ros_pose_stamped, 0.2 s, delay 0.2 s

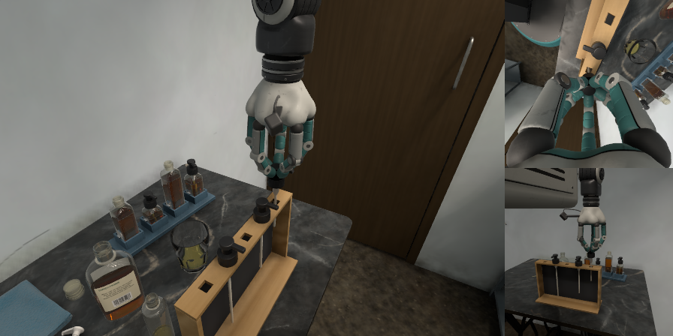R 447 -7 265, 1 0 -100, 90 -43 1, 16, tips 0 -16 146, 15 -6 146, 9 13 146, -10 13 146, -15 -4 146. Base. Camera 221 346 518, 53 -67 -53, -78 -62 0
pose: {position: {x: 0.4467, y: -0.0072, z: 0.2645}, orientation: {x: 0.846, y: 0.533, z: 0.002, w: 0.002}}
gripper: {position: 0.0158}
thumb: {thumb_x: 0.0000, thumb_y: -0.0157, thumb_z: 0.1461}
index: {index_x: 0.0148, index_y: -0.0057, index_z: 0.1459}
middle: {middle_x: 0.0094, middle_y: 0.0131, middle_z: 0.1455}
ring: {ring_x: -0.0097, ring_y: 0.0127, ring_z: 0.1456}
little: {little_x: -0.0153, little_y: -0.0039, little_z: 0.1458}
base: {forward: 0.0000, left: 0.0000, turn_left: 0.000}

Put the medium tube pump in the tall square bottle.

pose: {position: {x: 0.4525, y: -0.0043, z: 0.3544}, orientation: {x: 0.676, y: 0.737, z: 0.001, w: 0.002}}
gripper: {position: 0.0008}
thumb: {thumb_x: 0.0000, thumb_y: 0.0039, thumb_z: 0.1336}
index: {index_x: -0.0107, index_y: 0.0055, index_z: 0.1264}
middle: {middle_x: -0.0077, middle_y: -0.0104, middle_z: 0.1260}
ring: {ring_x: 0.0068, ring_y: -0.0079, ring_z: 0.1271}
little: {little_x: 0.0124, little_y: 0.0020, little_z: 0.1268}
